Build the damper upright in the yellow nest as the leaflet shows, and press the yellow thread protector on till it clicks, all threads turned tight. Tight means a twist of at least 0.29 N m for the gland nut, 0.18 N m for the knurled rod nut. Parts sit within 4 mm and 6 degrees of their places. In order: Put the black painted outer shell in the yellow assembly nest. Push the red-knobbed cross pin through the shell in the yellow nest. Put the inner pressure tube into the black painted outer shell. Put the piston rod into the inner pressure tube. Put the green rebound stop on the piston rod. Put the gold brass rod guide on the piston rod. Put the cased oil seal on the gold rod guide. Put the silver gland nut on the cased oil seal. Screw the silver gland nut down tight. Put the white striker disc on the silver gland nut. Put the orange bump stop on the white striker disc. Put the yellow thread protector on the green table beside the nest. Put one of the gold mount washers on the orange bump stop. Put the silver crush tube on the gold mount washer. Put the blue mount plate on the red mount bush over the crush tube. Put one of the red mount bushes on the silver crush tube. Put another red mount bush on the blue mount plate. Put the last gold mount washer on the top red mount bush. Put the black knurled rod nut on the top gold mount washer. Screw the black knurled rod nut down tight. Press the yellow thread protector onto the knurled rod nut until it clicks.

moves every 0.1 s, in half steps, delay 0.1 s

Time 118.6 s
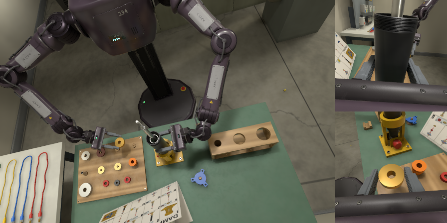C564 R391727316584553490489500401052e307632370 L445704305402510485485500599060e526651386

R520414495
R524410496
R528406496
R530404496
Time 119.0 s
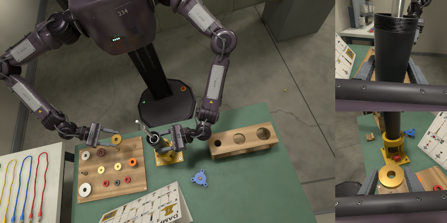C564 R396709315584553490488500401052e303627376 L445704305402510485485500599060e526651386

R530404496
R530404496
R530404496
R530404498
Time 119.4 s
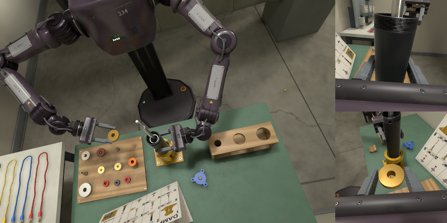C564 R402690314584553490488500401052e301623380 L445704305402510485485500599060e526651386

R530404496
R530406496
R530406496e507482483
R530404496
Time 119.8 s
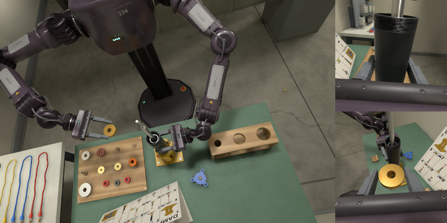C564 R409667312584553491489500401052e301621379 L445704305402510485485500599060e526651386

R530402496
R530406498
R530404496
R532406497
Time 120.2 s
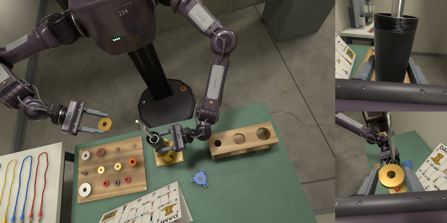C564 R414649311584553491489500401052e303617375 L445704305402510485485500599060e526651386

R537416496
R545432496
R554456495
R559474496e535476458
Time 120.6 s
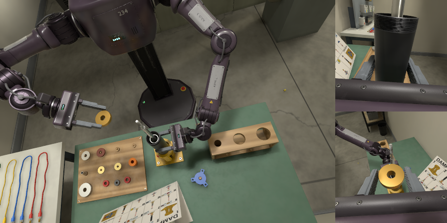C564 R424630309584553491489500401052e308612367 L445704305402510485485500599060e526651386

R551490498
R535498500
R516500502
R503498503
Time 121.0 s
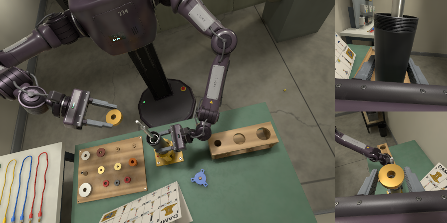C564 R434629308584553491489500401052e314609360 L445704305402510485485500599060e526651386

hold
hold
R523500500
R547500497
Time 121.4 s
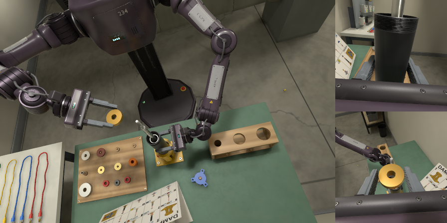C564 R434629308584553490489500401052e315609360 L445704305402510485485501599060e526651386

R562502495
R562502495
R549504497
R534508499
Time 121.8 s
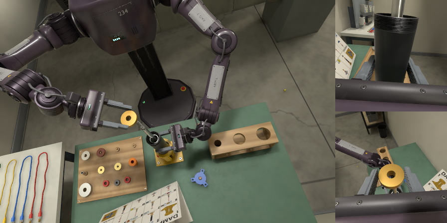C564 R447630306584554491489500401052e323607352 L445704305402510485485500599060e526651386

R516516502
R503526503
R497548503
R497564503e496520499
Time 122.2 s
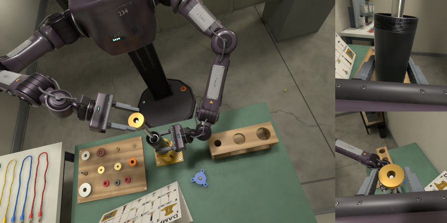C564 R450635306584553490489500401052e326608350 L445704305402510485485501599060e526651386

R499560504
R499548502
R499542502
R499544502
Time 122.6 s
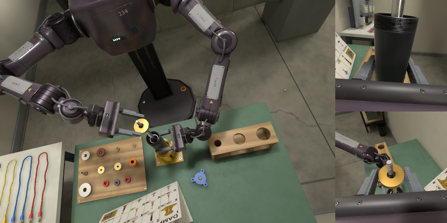C564 R450647306584553491489500401052e325612350 L445704305402510485485500599060e526651386

R501564502
R499584504
R499592502
R499588502e510530493
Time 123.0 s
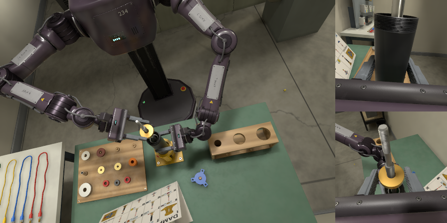C564 R450664305584553491489500401052e325618349 L445704305402510485485500599060e526651386

R499570504e510520495
R499548504
R499524504
hold
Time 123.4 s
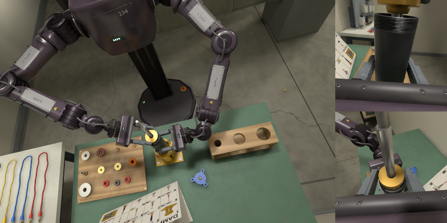C564 R450678305584553491489500401052e326623348 L445704305402510485485500599060e526651386

R499498502
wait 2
R499498502
R499500502
R499504502
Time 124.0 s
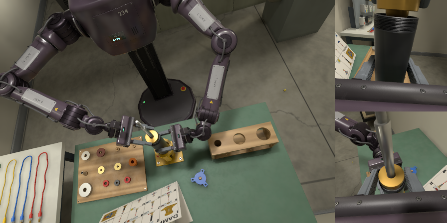C564 R450679305584553491489500401052e326623348 L445704305402510485485500599060e526651386

R501506502
R501508502
R499508502498500499514
hold
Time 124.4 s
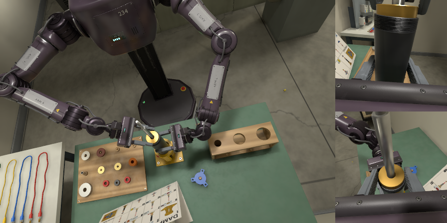C564 R450681305584553491489500401052e326624348 L445704305402510485485500599060e526651386

hold
hold
hold
hold
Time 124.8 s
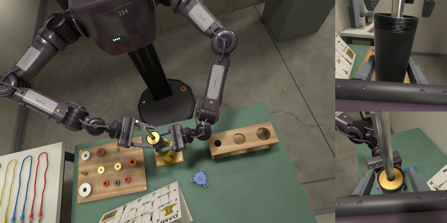C564 R450681305584553490489500401066e326624348 L445704305402510485485501599060e526651386

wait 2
R473496507
R443492509
R416498509
R403508512
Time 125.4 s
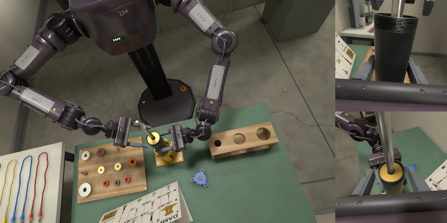C564 R444680306584553490488500401066e322624352 L445704305402510485485500599060e526651386

R401530511501500502500
R406550509502500507500
R411564506
R415566505500500506500
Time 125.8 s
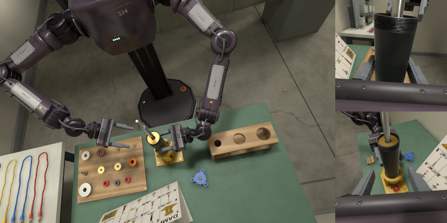C564 R425685308583554490488500401066e310624364 L445704305402510485485501599060e526651386

R415568505500500506500
R415568505500500506500
R413568504500500506500
R413566506500500506500
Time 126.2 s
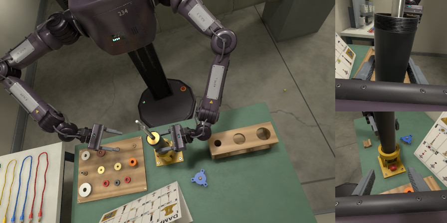C564 R403702308581558490488500401066e306626371 L445704305402510485485500599060e526651386

R415566505500500506500
R415566505500500506500
R415566505500500506500e504502495
R415568505502500507500
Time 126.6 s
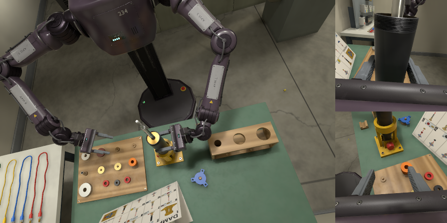C564 R384717309578562491488500401066e304627374 L445704305402510485485500599060e526651386

R418566504500500506500
R419570508500500506500
R421570507
R426568504501500504500
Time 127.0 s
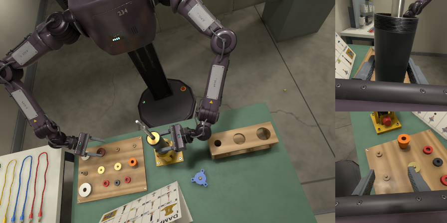C564 R365733310575565491489500401066e305629372 L445704305402510485485500599060e526651386

R441556504
R462540504
R480520503
R495504503
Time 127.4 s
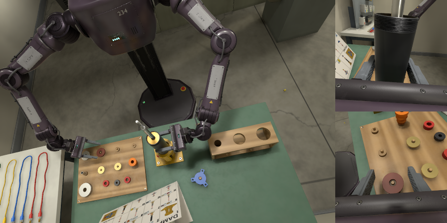C564 R352745310574567492489500401066e308635369 L445704305402510485485500599060e526651386

hold
hold
R501516502
R501536502
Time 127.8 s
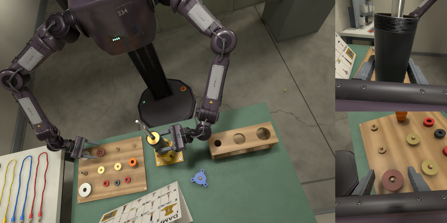C564 R351746311574567492489500401066e309636369 L445704305402510485485501599060e526651386

R502536501
R500524500
R501510502
hold
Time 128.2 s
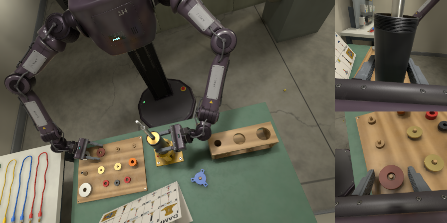C564 R351753310574567492489500401066e312642367 L445704305402510485485500599060e526651386

hold
R499498502499500502460
R499498502500500500460
R502498501500500500460
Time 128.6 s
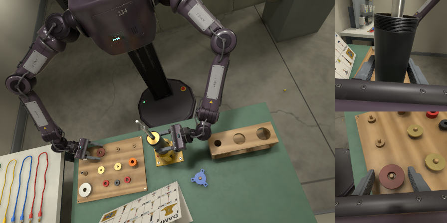C564 R351754311574567492489500401066e312642367 L445704305402510485485501599060e526651386

R502498501500500500460
R501498502498500499460
R501498502498500499490
R501496502500500500490
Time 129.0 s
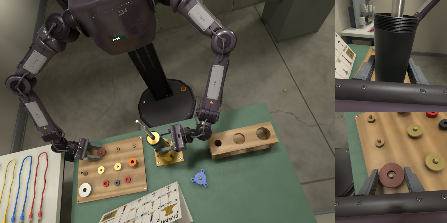C564 R351754310574567492489500401051e312642366 L445704305402510485485500599060e526651386

R501486502500500500490
R499476502
R499462502
R501448502
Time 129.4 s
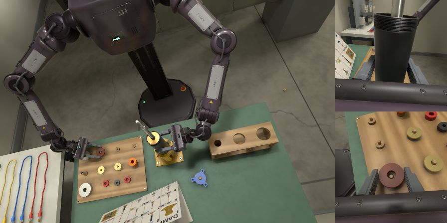C564 R351752310574567491489500401051e311640367 L445704305402510485485500599060e526651386

R508428502
R519412499
R543414496
R567426490
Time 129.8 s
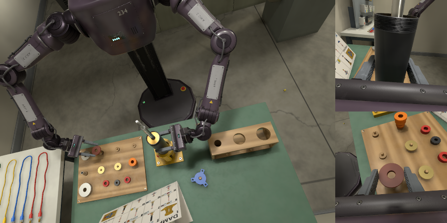C564 R353737310574567491488499401051e305630372 L445704305402510485485500599060e526651386

R584434484
R590438484
R590440484
R589440486
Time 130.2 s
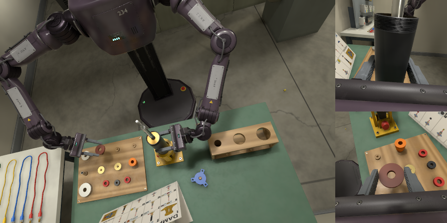C564 R367724307574567491489500401051e304626374 L445704305402510485485500599060e526651386

R587434487
R582428490
R577422493e511482476
R572418496
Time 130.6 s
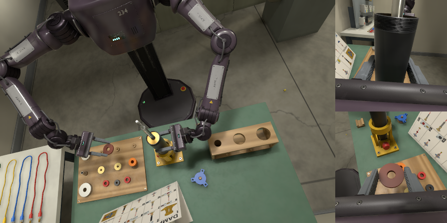C564 R388708303574567491489500401051e305625371 L445704305402510485485500599060e526651386

R565412500
R559410504
R552404507
R545402509
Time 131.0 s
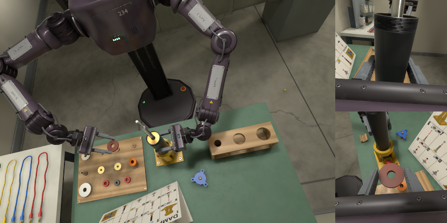C564 R403690302574567491488500401051e307621368 L445704305402510485485500599060e526651386

R540400512
R540398513
R539398515
R539398515e518468480
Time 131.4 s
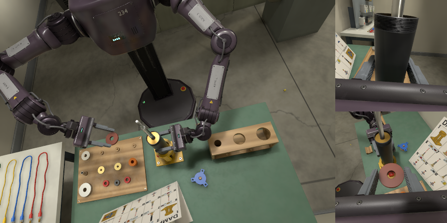C564 R412668304574567491488500401051e308617367 L445704305402510485485500599060e526651386

R538398513
R538398513
R542402512
R547412509
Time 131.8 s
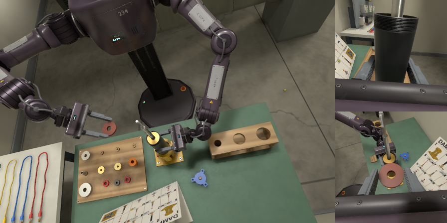C564 R420646307574567491489500401051e312610363 L445704305402510485485500599060e526651386

R560434507
R568460503
R560484501
R544498500e534486476
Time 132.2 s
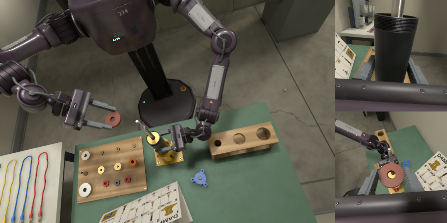C564 R433631307574567492489500401051e320603356 L445704305402510485485501599060e526651386

R523500500e520490487
hold
hold
hold
